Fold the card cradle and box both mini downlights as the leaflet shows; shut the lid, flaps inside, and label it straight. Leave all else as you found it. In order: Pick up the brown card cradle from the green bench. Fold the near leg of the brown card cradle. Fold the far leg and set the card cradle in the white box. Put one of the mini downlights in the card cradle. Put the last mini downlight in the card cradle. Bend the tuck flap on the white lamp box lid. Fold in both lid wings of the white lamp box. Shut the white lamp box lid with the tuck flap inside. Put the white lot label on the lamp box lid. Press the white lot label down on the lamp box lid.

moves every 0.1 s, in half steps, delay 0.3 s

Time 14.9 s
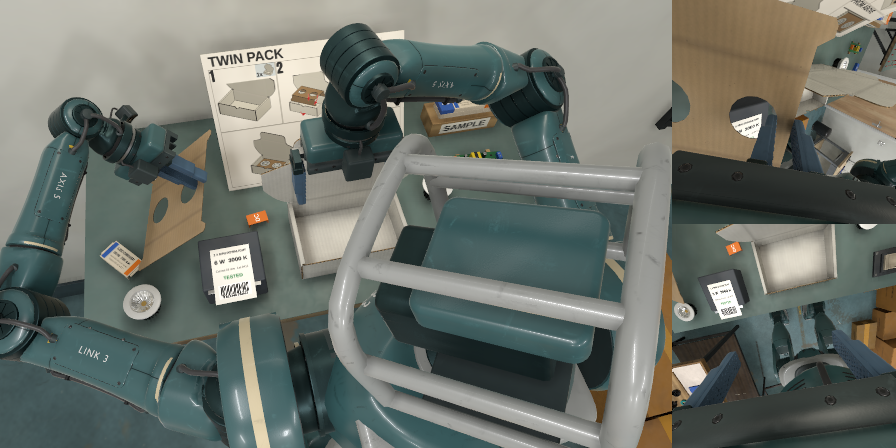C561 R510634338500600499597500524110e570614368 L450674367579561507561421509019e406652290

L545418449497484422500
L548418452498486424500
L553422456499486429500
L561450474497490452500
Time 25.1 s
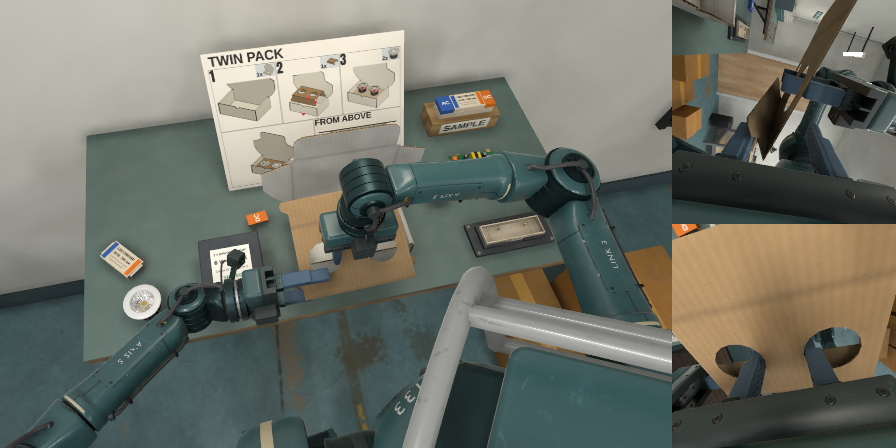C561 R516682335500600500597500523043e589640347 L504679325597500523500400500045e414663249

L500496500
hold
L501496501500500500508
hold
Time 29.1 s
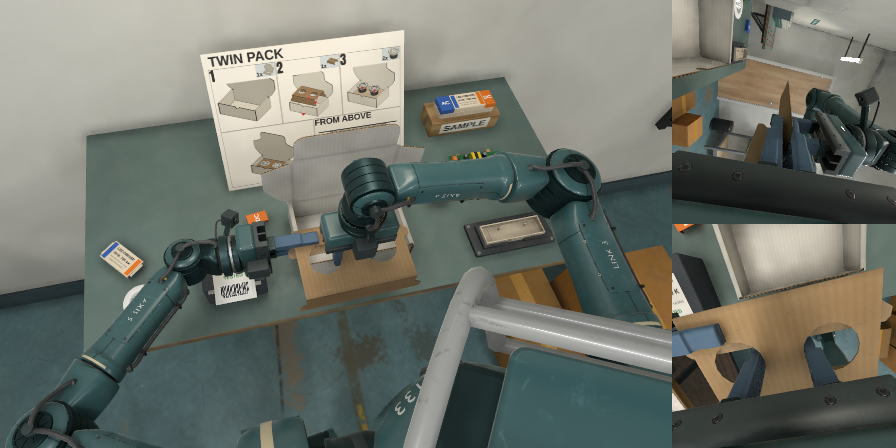C561 R516682335499600499597501524044e589640347 L500679344597499523499400500005e419669262

hold
L500500500
hold
hold
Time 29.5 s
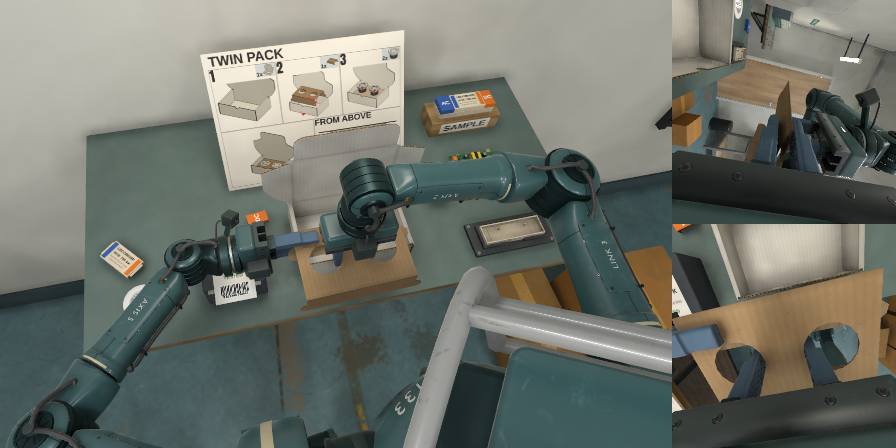C561 R516682335500600500597500524043e589640347 L500679344597499523499400500022e419669262

hold
hold
R499502501
hold
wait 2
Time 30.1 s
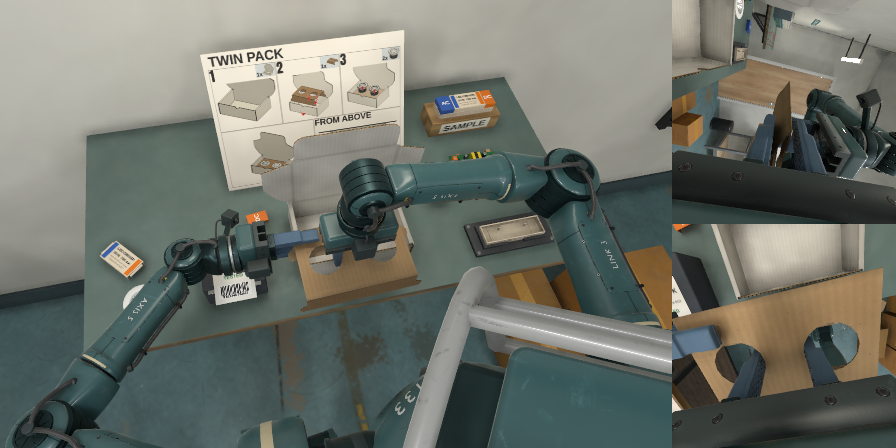C561 R516682335500600500597500524043e589640347 L499679344597500523500400500023e419669262

L464500492
L428498484
L410498481501500501500
L412500478507504504540e487474472
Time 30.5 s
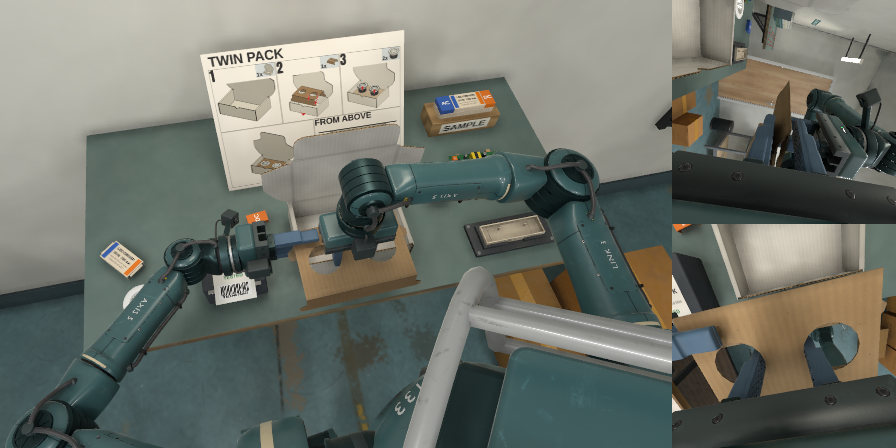C561 R515682335500600500597501524043e589640347 L497679343597500523500400500023e418668261

L416508477531520514540
R502502507 L422516476553538525540
R504508541 L428524479567548533540
R506514580 L435528480570550535540
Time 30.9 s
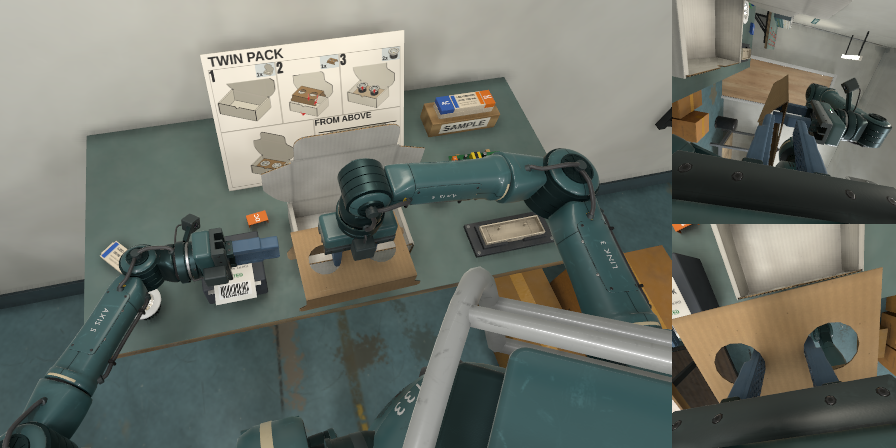C561 R515682335500600500597500524043e589640347 L479679338598502518504401491033e415664255

R507518600 L438530482572550537540
R509518601 L438528482571552534534
R509520599 L435528485571552534500
R508530593 L433530486570554535500
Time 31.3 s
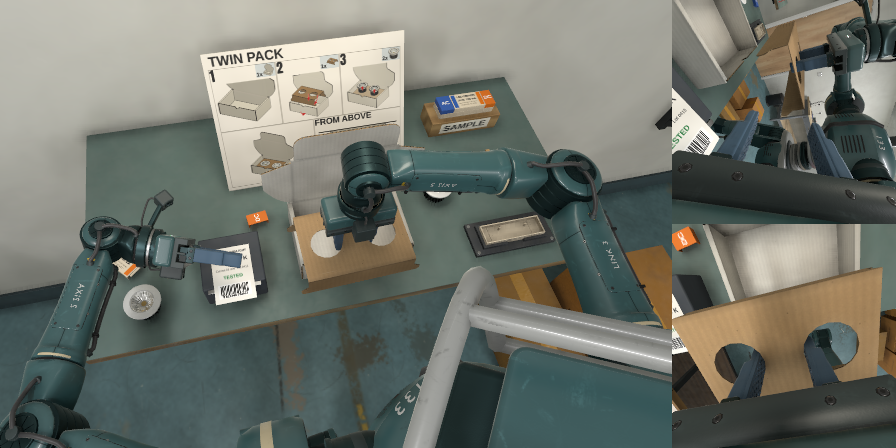C561 R516685349500600499597500524043e591641347 L464684334596526491516420442069e417664264

R505554566503500500500 L433528488566558537500e498472514
R504572538 L431528490563560537500
R501554517 L430526489556564539500
L430526489551568539500
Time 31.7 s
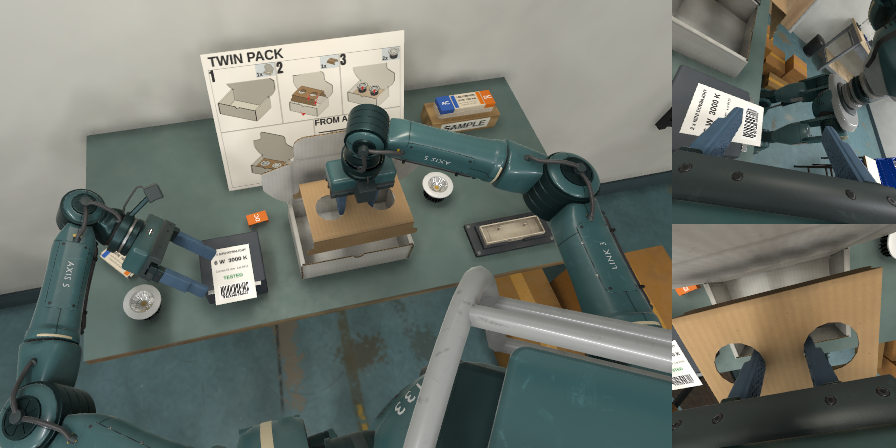C561 R518690366500600499597500524043e590643347 L452689330582554479505457410094e418662268

L426524490548570542500
L426524493548570542500
L426522496546570541500
L430524497544566541500
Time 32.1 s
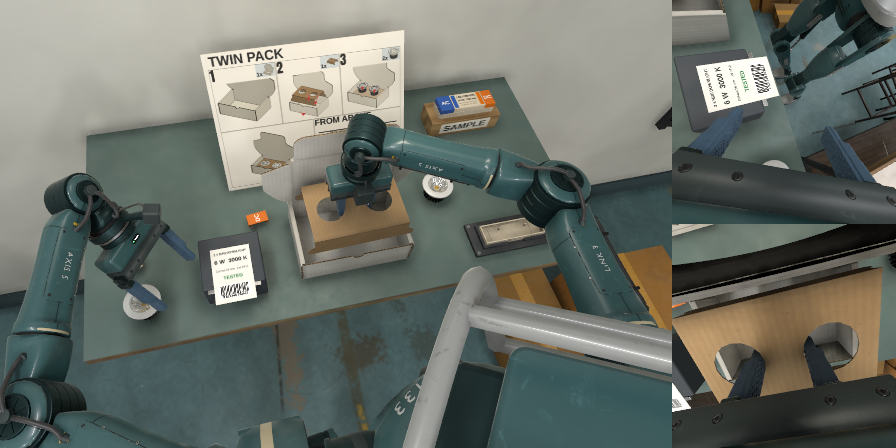C561 R518699369500600500597500524043e590647347 L436695328544586475462493408094e417656267

L445538499535554533500
L460550500525540523500
L475544502516526515500
L486528501510514509500
